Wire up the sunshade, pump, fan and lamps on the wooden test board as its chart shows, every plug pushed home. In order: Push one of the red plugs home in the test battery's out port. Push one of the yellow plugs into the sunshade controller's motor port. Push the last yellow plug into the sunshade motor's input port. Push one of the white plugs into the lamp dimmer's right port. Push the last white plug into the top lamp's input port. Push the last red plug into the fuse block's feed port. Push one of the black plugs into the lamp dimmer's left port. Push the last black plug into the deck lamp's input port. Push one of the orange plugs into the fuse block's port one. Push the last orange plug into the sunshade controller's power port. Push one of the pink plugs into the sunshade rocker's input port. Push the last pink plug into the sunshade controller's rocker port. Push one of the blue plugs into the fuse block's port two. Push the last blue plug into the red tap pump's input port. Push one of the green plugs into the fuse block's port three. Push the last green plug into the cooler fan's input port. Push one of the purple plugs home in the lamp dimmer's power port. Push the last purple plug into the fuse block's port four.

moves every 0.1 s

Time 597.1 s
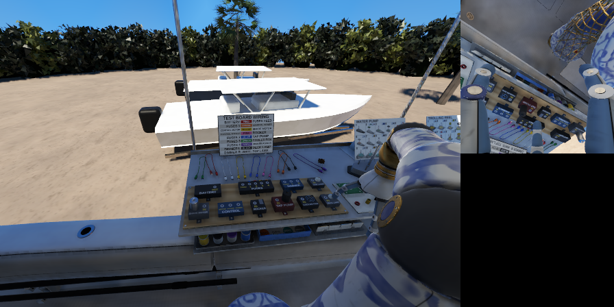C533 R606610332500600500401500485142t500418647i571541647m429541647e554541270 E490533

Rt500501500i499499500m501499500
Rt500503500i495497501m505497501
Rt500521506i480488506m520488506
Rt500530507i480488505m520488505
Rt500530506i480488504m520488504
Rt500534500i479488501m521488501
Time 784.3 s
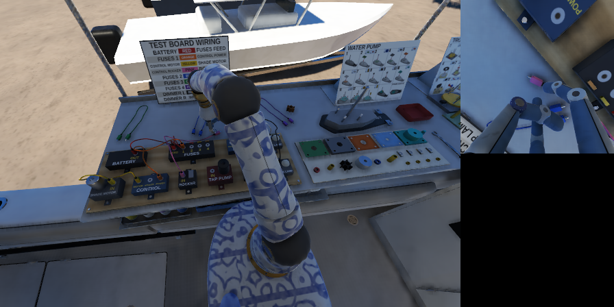C555 R487649391517598508411519458028t500528602i517510647m483509647e506555317 E492555

R504530503502494495500
R503523502502495496500
R501513501502497498500
hold
hold
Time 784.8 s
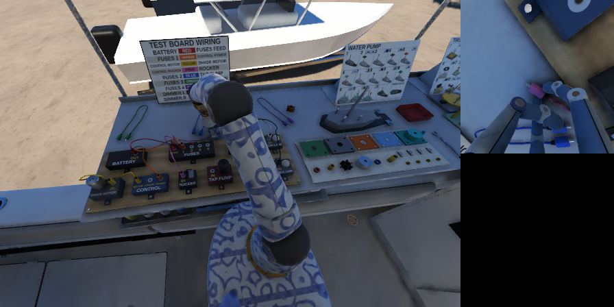C555 R488658392521597511415524454028t500528602i517510647m483509647e503559319 E492555

hold
Ri492495500m508496500
Ri483490490m517490490
Ri483490490m517490490
Ri482492489m518492489
Ri480497488m520497488
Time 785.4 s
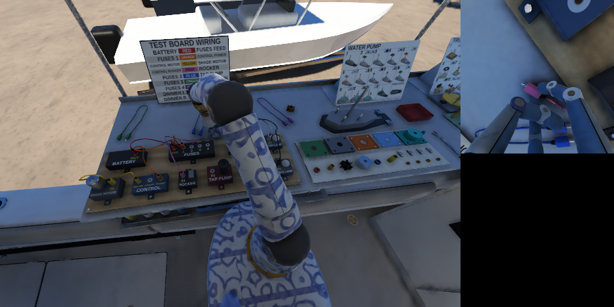C555 R488658392521597511415524454019t500528602i512501644m488501644e503559319 E492555

Ri478500488m522500488
hold
Rm521500489
Rt500500499
hold
hold
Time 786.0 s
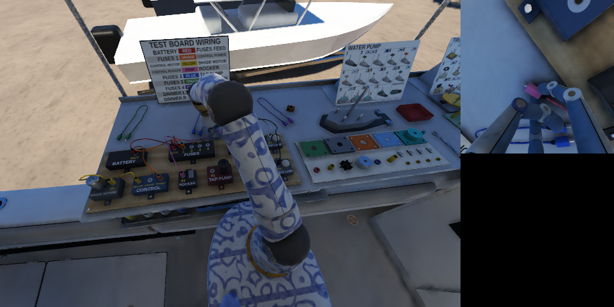C555 R488658392521597511415524454019t500528602i512503644m488502644e503559319 E492555

R501488495500503501500
R501475489499506502500
R501464484499510502500
R501456482498512502500
R501451480498513503500
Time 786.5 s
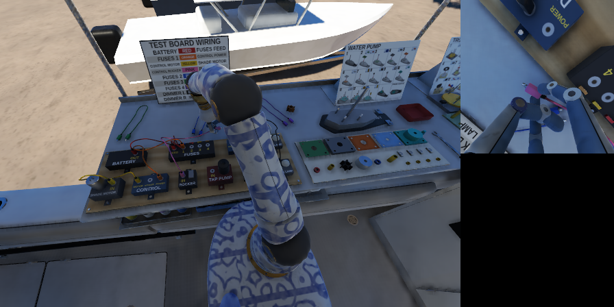C555 R488646387520598509410522463019t500528601i512503644m488502644e506551312 E492555

R501448478498514503500
R500447476498516503500
R497449475498517504500
R491455470499519506500
R483463463499523508500
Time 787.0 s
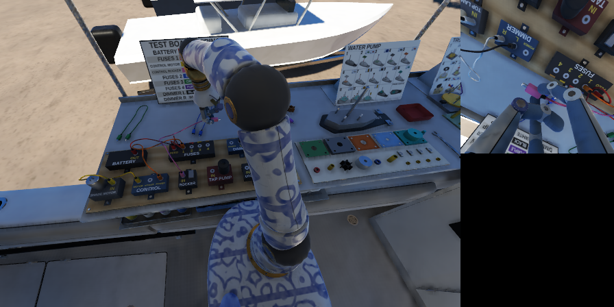C555 R486616372512599502401512494019t500528601i512503644m488502644e513540298 E492555

R474475458499525510500
R467487457500526511500
R464495456501526512500
R463499456503526512500
R462501456504526511500
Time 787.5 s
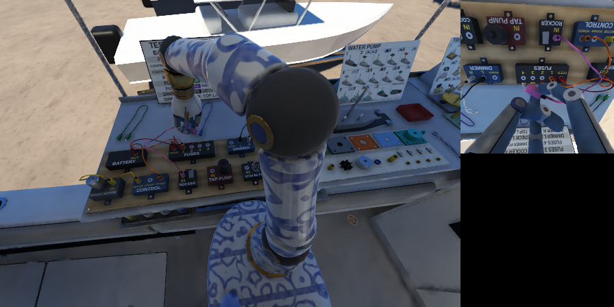C555 R468610349493600505409491541019t500528601i512503644m488502644e520533282 E492555

R461501456505525510500
R461503457507524511500
R461508459509524512500
R461517466512522513500
R461527474515518514500
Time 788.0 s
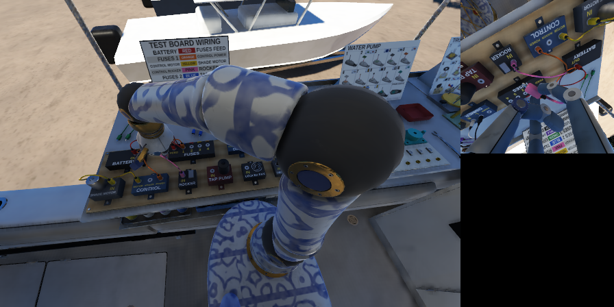C555 R446614329479594527440466572019t500528601i512503644m488502644e524530271 E492555

R466533483517512514500
R472535491517507513500
R475537496517504512500
R476539498517502512500e459511496
R479536499516501511500
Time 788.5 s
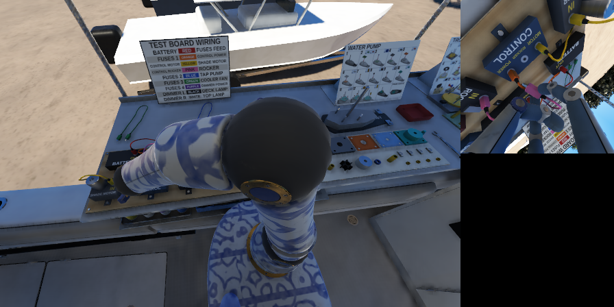C555 R430633325466574558462433564019t500528601i512503644m488502644e510534270 E492555

R483528500514501509500
R488519501510501506500
R494509501505500503500
hold
hold
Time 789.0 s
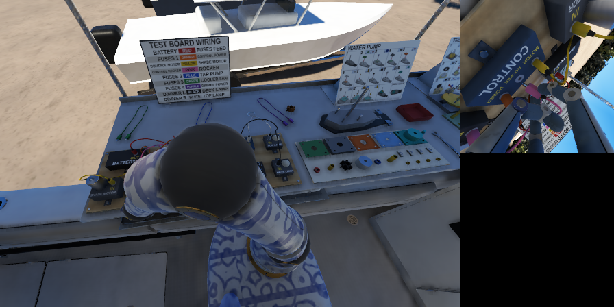C555 R424641325461562568469421553019t500528601i512503644m488502644e497539269 E492555

hold
R500500500
hold
hold
hold
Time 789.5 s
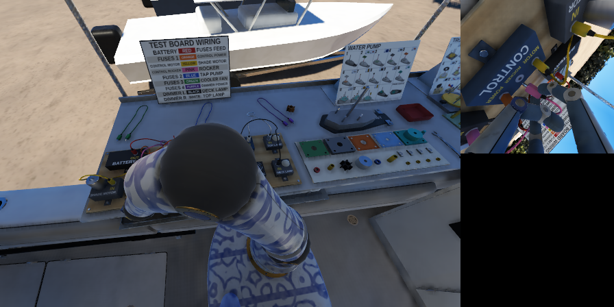C555 R424641325461562568469421553019t500528601i512503644m488502644e497539269 E492555

R499505502500500501500
R498510504
R498510503
R500508501500499500500
R501504499
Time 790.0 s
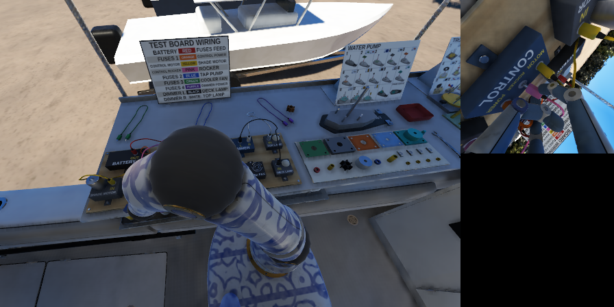C555 R423645326460561568469421553019t500528601i512504644m488504644e494540270 E492555

R502502497
R503500495
R505499493499500500500
R506499492496500498500
R505500493493500495500
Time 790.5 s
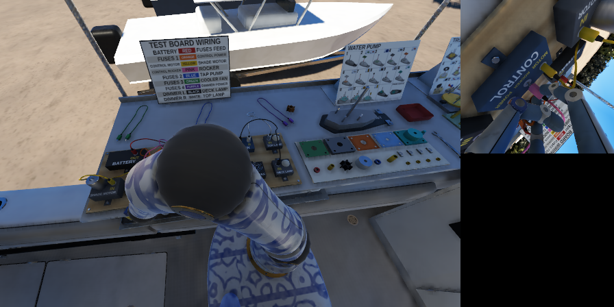C555 R425645323461564566468423556020t500528601i512506645m488506645e496539269 E492555

R503500496489501492500
R501499499486501491500
R499498500484500491500
R498498501484499491500
R499499500490499494500
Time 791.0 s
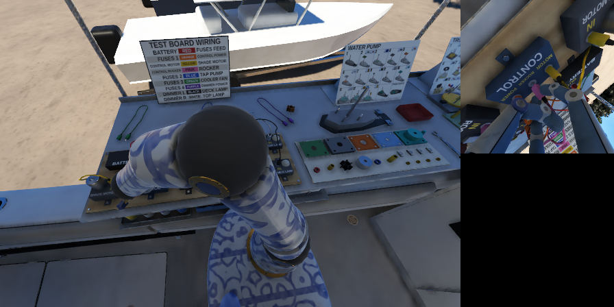C555 R425644323472584547458445572020t500528601i512507645m488505645e500538274 E492555

hold
R501500498499500500500
hold
hold
hold
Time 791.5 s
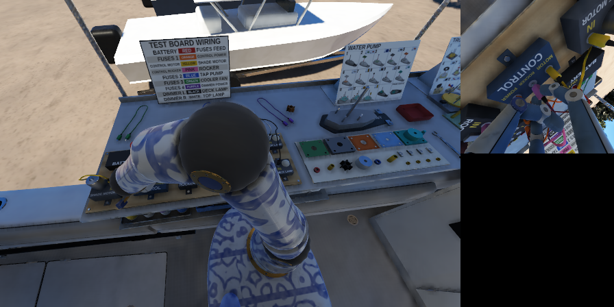C555 R426644322473584546457446573021t500528601i512507645m488505645e501538275 E492555

R500502499
R500504498
R500506498
R501507499
R501507500
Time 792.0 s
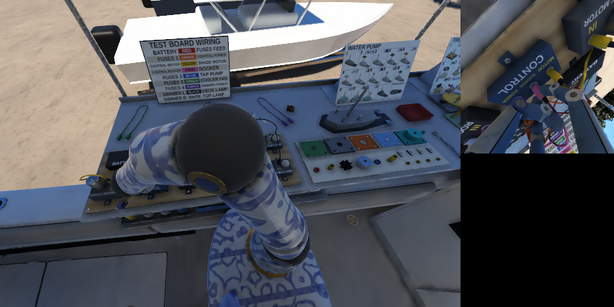C555 R425645322472584546458446573021t500528601i512508645m488507645e500538275 E492555

R501508499
R500509499
R500510500
R500511500
R500512500
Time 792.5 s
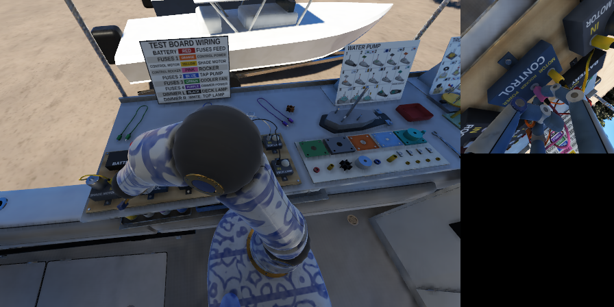C555 R425646322472584547458446573023t500528601i511510644m487509645e499538275 E492555

hold
hold
hold
hold
hold
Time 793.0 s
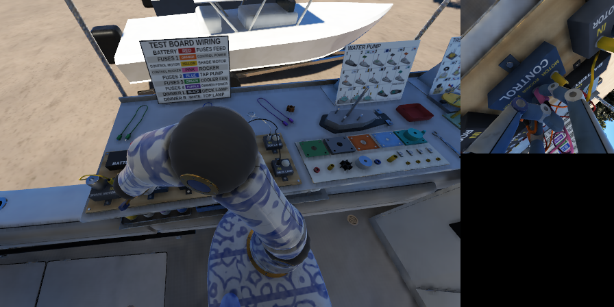C555 R425648322473584546458446573020t500528601i511506644m488506644e498539275 E492555

hold
Ri497501497m503501498
Rt500500501i508505499m491505499
Rm492505498
Ri508505498m492505498
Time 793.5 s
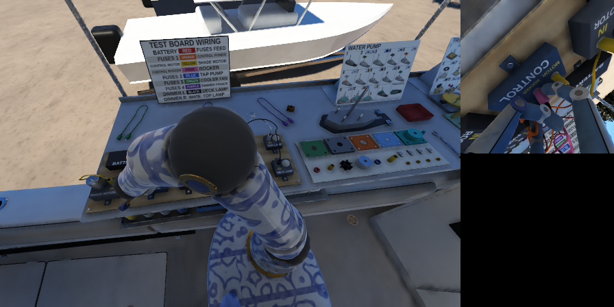C555 R425649322473585546457447573030t500528602i517509642m481510643e498539275 E492555

Ri509505498m497502500
Ri509506499m501499501
Rt500500499i505503502m503497502
Ri498500504
R500500501t500500499i491497502m502498501
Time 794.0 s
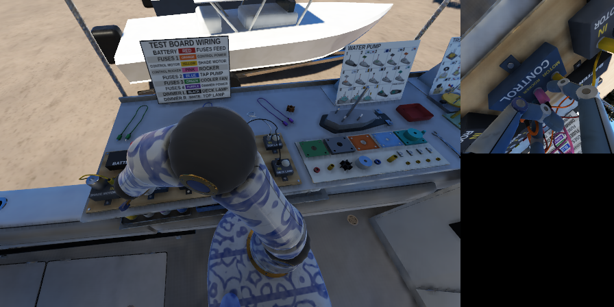C555 R425649322473584546457446573034t500528601i523512643m482510644e498539275 E492555

Ri491497502
Ri490497501
Rt500500501i491497500
Ri494499499
Ri501500498
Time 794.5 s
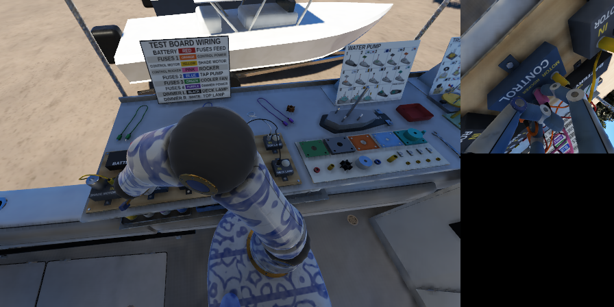C555 R425649322473584546457447573026t500528602i512508644m483509644e498539275 E492555

Ri508503498
Ri510502498
R500499500i510503499
R500492500i510504500
R501486499i500501503m500500501
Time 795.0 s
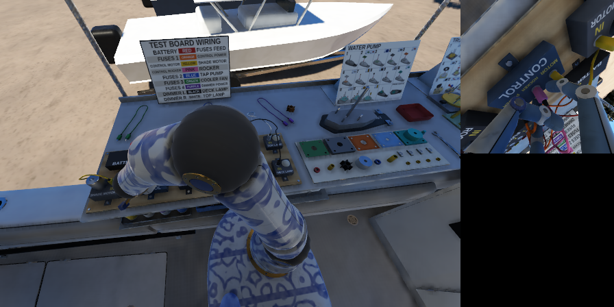C555 R426647322473584546457446573034t500528602i525511642m483509644e499539275 E492555

R501484499i492498502
R500486499500500499500i491497502m501500501
R500491500i494498502m501500501
R500497500
hold
hold
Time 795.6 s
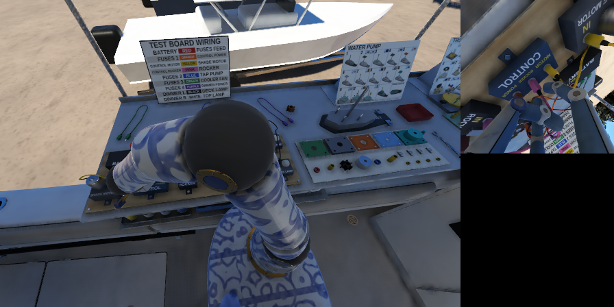C555 R426642322473585546457447573029t500528602i517510646m483510646e502537275 E492555

Ri492495501m508495501
hold
Ri491495500m509495500
hold
Rm507496498
